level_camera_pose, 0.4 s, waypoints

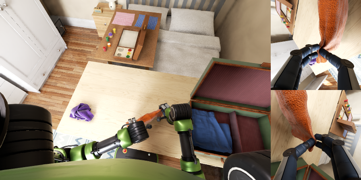R 168 767 276, -23 74 63, -25 -67 70, 0, tips 0 -11 144, 12 5 146, -12 4 146. L -21 767 191, -22 73 64, 23 68 -70, 0, tips 0 18 142, 12 1 145, -12 1 145. Base. Head 8 62. Camera 1032, 0 88 47, 100 0 0
R542692319477574563475433570000t500500500i500500500m500500500 L495692298478573564523568430000t500500500i500500500m500500500 B500500500 E500500

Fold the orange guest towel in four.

R545693306481577561477436574000t500526485i500479489m500478487 L497694289483579559522562424000t500479490i500518488m500518489
